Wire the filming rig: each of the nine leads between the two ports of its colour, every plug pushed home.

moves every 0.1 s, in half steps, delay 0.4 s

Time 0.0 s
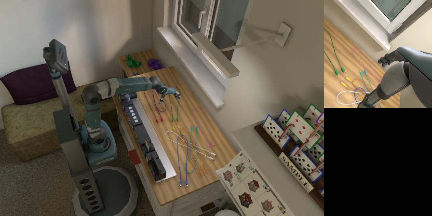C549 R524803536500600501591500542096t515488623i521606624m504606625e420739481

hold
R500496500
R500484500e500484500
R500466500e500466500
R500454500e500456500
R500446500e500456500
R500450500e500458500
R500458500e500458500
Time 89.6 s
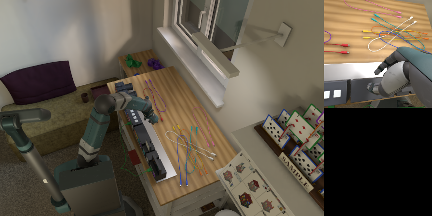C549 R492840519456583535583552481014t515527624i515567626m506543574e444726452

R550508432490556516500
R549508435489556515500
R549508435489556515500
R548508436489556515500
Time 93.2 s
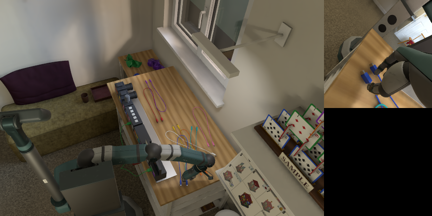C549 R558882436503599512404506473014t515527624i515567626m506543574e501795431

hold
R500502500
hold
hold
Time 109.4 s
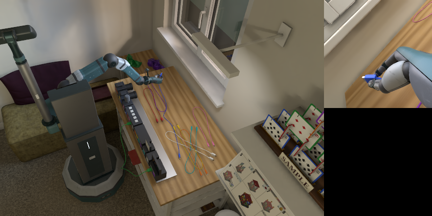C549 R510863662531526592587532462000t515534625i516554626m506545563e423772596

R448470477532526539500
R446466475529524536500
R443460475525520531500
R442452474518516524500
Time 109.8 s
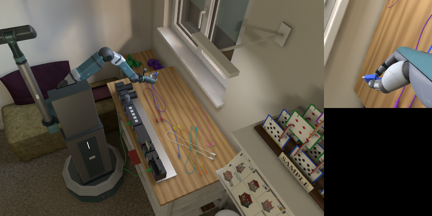C549 R499856656540512591566564462000t515534625i516554626m506545563e418759594

R444448472512510516500
R456458477508506509500
R471472485505504506500
R486486496
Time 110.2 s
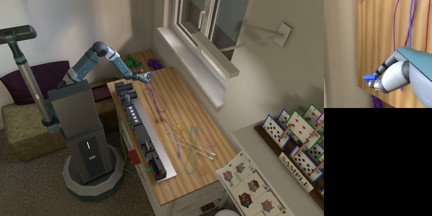C549 R489848650554505584540586469000t515534625i516554626m506545563e409746590

hold
hold
R500500500
hold
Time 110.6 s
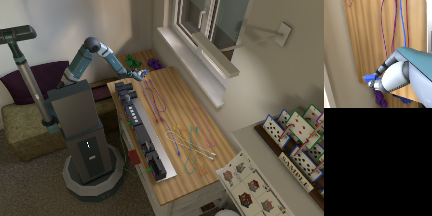C549 R479839645558504581531591473000t515534625i516554626m506545563e401736585

hold
hold
hold
R498500501
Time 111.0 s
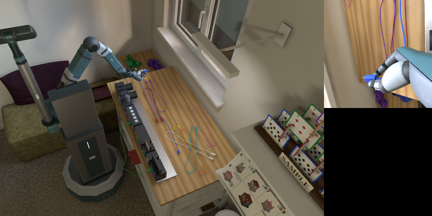C549 R479839645558505581530591473000t515534625i516554626m506545563e400736585

B500500498
R497500503 B500500496
R495500504500498500500 B500500494
R494500508 B500500492
R492500509500498500500 B500500489
R491500511500498500500 B500500487
R486500515500496500500 B500500486
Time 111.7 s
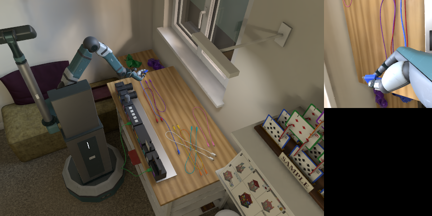C549 R479839645558505581530591473000t515534625i516554626m506545563e400736585

R482500519500494500500 B500500485
R480500523500494500500 B500500483
R479498524500494500500 B500500481
R477498525500494500500 B500500480
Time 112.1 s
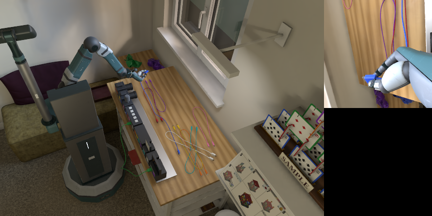C549 R480839643560505580530591473000t515534625i516554626m506545563e401736584

R473500529500492500500 B500500479
R471500534500492500500 B500500478
R471500534500492500500 B500500477
R469500535500490500500 B500500476
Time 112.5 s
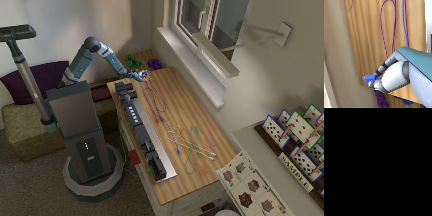C549 R482839642560505580530591472000t515534625i516554626m506545563e402735584

R468500536500490500500 B500500476
R466500538500490500500 B500500476
R465500539500490500500 B500500476
R466500540500490500500 B500500476
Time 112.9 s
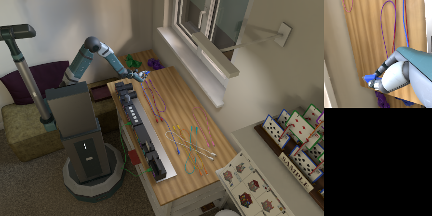C549 R482839641561505579529591472000t515534625i516554626m506545563e403735584

R466500540500490500500 B500500477
R465500539500490500500 B500500478
R466500538500490500500 B500500478
R468500536501490502500 B500500479
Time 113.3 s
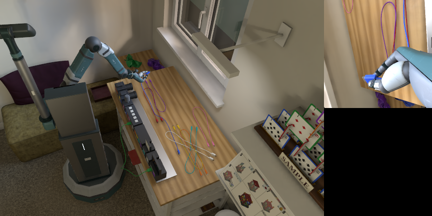C549 R483839640561505579529591472000t515534625i516554626m506545563e404735584

R468500536501490502500 B500500480
R469498535500490500500 B500500482
R471498534500490500500 B500500483
R474500531500492500500 B500500485
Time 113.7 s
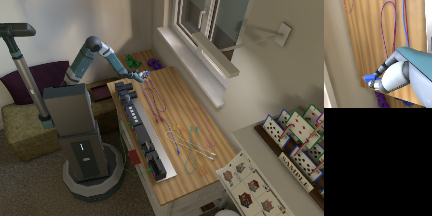C549 R483839640561505579530591472000t515534625i516554626m506545563e404734584

R477500528500492500500 B500500486
R479500524500494500500 B500500488
R479500521501494502500 B500500490
R480500520501494502500 B500500493
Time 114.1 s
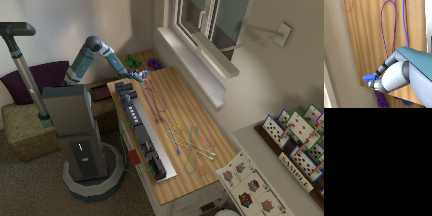C549 R482839641560505580530591472000t515534625i516554626m506545563e404734584

R485500519 B500500495
R489500515500496500500 B500500497
R492500509
R492500507500498500500
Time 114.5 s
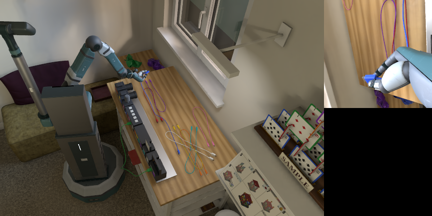C549 R481839642559505580530591473000t515534625i516554626m506545563e404734585

R494500505500498500500
R497500505
hold
hold
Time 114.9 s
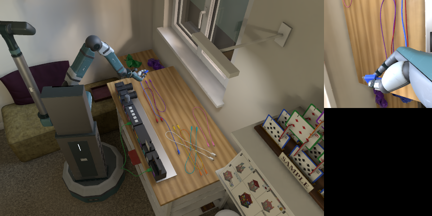C549 R480839644558505581530592473000t515534625i516554626m506545563e404734586

hold
B500500494
B500500481
R502500499 B500500463
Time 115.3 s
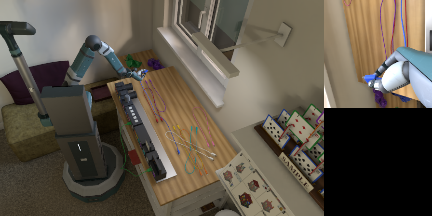C549 R479839645557505582530592473000t515534625i516554626m506545563e404734586

B500500448
R502500499 B500500439
B500500438
B500500444
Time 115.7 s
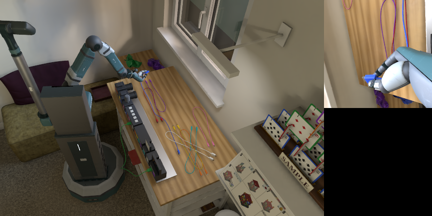C549 R482839641560505580529592472000t515534625i516554626m506545563e405734585

B500500457
B500500474
B498500491
R498500501 B492500500
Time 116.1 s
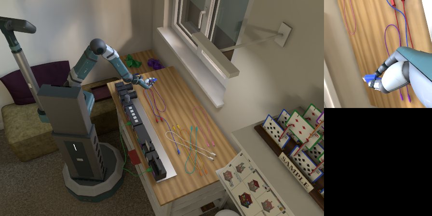C549 R499839618574505568524592467000t515534625i516554626m506545563e412734577

B482500502
B471500501
B461500500
B452500500
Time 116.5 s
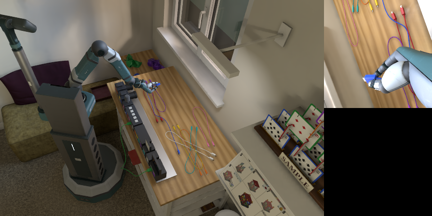C549 R504839608578505562522591466000t515534625i516554626m506545563e415734573

B445500500
B439500500
B435500499
B433500499
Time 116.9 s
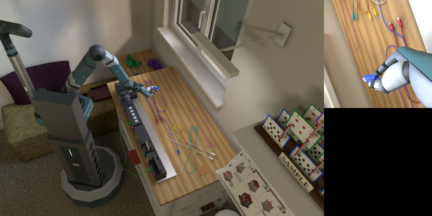C549 R501839595578505563522592466000t515534625i516554626m506545563e413734562

B433500500
B434500500
B438500500
B443500499
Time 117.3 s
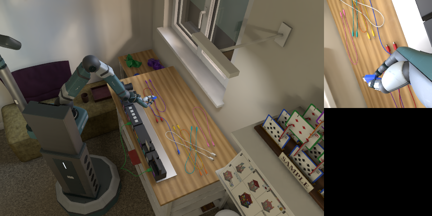C549 R497839568578505563522592466000t515534625i516554626m506545563e409734536

B449500500
B458500500
B467500500
B477500500
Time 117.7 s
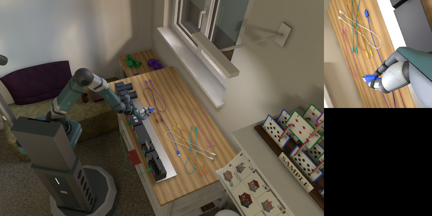C549 R493839540578505563522592466000t515534625i516554626m506545563e405734508

B487500500
hold
hold
hold
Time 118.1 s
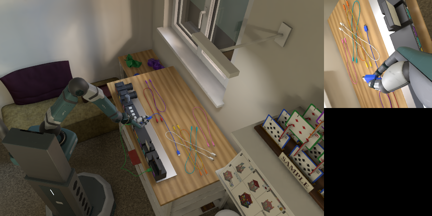C549 R490839524578505563522592466000t515534625i516554626m506545563e402734489

hold
hold
hold
R494488511500498500500
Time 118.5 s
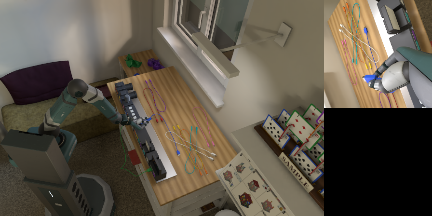C549 R490839522578505563522592466000t515534625i516554626m506545563e402734486

R486470523500494500500
R475448541500490500500
R465430557500486500500
R459418568500484500500
